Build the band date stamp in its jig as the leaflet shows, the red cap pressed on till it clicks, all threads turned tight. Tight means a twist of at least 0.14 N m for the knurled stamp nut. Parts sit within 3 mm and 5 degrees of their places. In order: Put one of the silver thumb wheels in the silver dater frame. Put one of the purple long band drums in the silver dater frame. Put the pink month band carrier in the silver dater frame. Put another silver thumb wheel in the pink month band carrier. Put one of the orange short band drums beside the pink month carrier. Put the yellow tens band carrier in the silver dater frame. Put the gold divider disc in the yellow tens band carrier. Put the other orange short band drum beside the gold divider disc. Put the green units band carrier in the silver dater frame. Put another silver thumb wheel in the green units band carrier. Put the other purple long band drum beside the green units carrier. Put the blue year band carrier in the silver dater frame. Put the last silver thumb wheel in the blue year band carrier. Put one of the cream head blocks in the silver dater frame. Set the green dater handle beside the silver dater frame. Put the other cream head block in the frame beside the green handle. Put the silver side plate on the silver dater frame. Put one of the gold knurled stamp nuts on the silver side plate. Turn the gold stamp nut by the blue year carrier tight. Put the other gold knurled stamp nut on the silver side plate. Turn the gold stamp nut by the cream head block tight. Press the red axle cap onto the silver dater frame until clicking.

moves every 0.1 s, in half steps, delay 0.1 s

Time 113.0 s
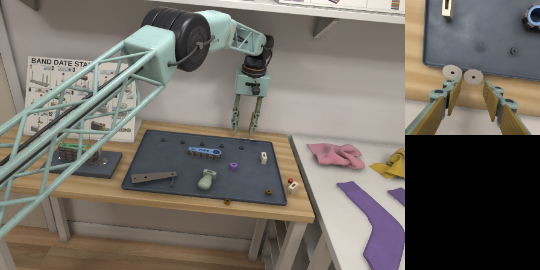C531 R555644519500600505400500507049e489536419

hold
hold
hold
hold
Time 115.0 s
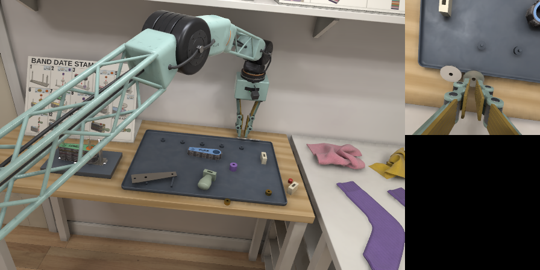C531 R555648519500600505400500507013e489538419

R500500500
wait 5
R500502500
R500504500
R496504499
R490504500
R484504501
R482504501
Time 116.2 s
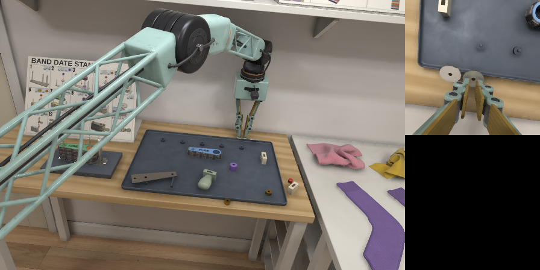C531 R554648519501600506400500507013e488537419

R480504500
R480504501
R484504501
R488502500
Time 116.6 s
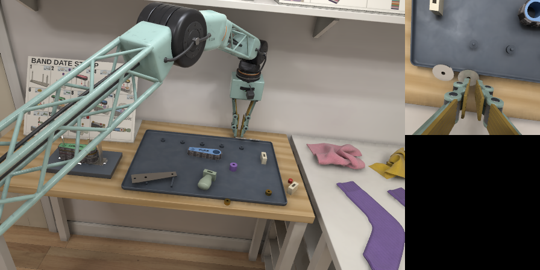C531 R550649519501600506400501507013e486534419

R492500499
R496496499
R500492500
R500488500
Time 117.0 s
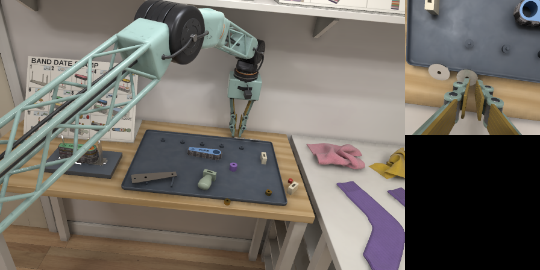C531 R548648519501600505400500507013e485533419

R500492500
hold
hold
hold
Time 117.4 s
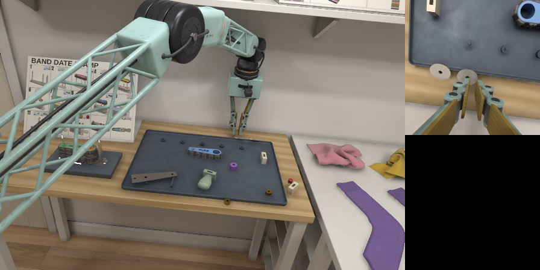C531 R549647519500600505400500507013e485532419

R508504499
R514508500
R514510500
R510508498
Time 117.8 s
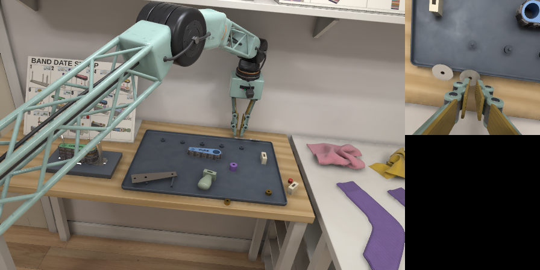C531 R550648519500600505400500507013e486534419

R506506499
R502506500
R496506501
R492506499
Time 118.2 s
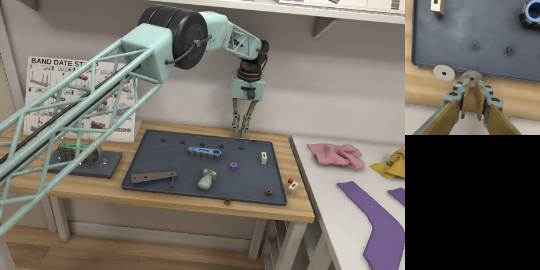C531 R551648519500600505400500507013e487536419

R488506500
R486506500
R484506501
R484506501
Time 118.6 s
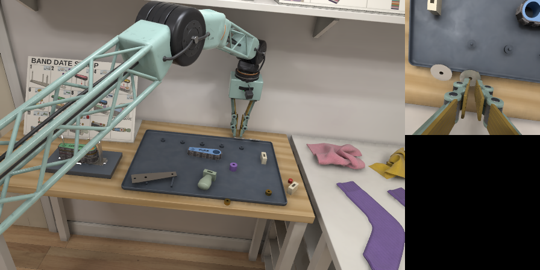C531 R549648519501600505400500507013e486534419

R486506500
R490504500
R492502499
R494498499
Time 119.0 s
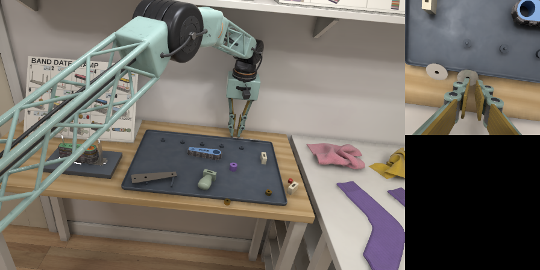C531 R547649519501600505400500507013e485532419

R498492500
R502488500
R502490500
hold
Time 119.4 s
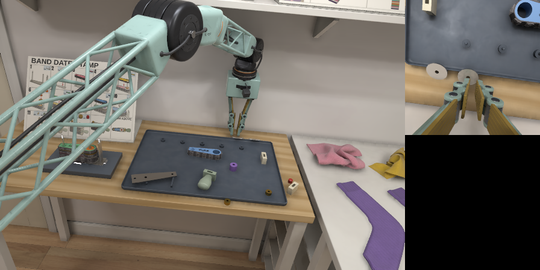C531 R547647519501600505400500507013e484531419

hold
hold
R500500500500500500540
R500500500500500500540
R500500500500500500540
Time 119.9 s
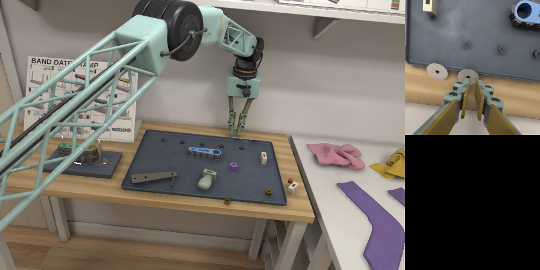C531 R547647519500600505400500507017e485531419

R500500500500500500534
hold
hold
hold
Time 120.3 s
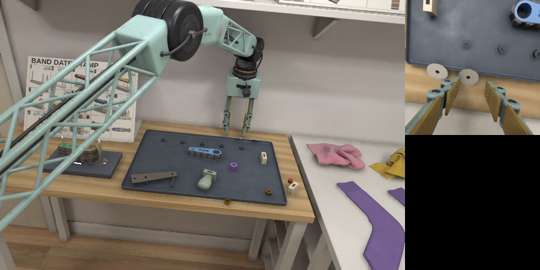C531 R547647519500600505400500507056e485531419

R502500498
R505500495498500500500
R511502492
R513504492496500501500
R511508492
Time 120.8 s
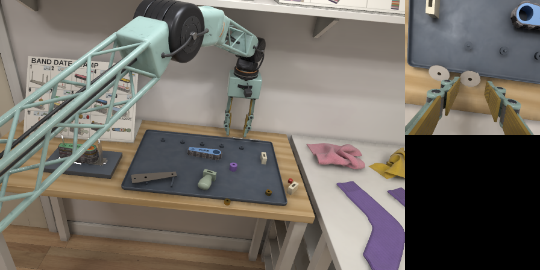C531 R549647518500600504400500507056e486533419

R507512495
R505510495
R502508498
hold
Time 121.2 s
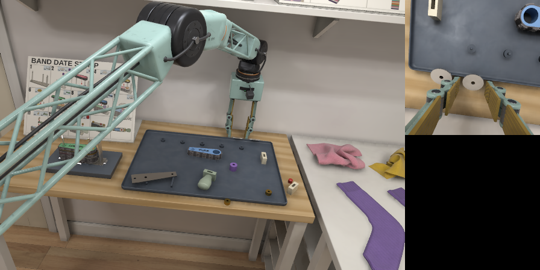C531 R550649517500600503400500507056e487534419

hold
hold
R500500500500500500480
hold
hold
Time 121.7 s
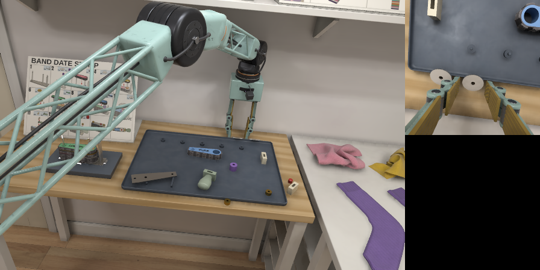C531 R550649517500600503400500507056e487534419

hold
hold
hold
R502498500
R502488500
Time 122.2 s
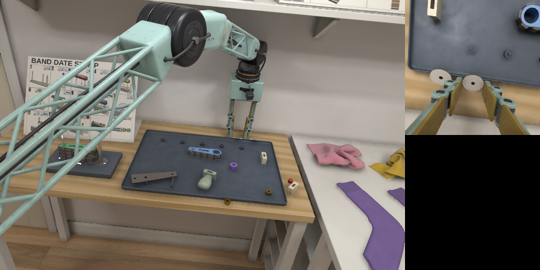C531 R550649517500600503400500507045e487534419

R501478496
R507474481500502498500
R517478460500506498500
R529478434500512498500
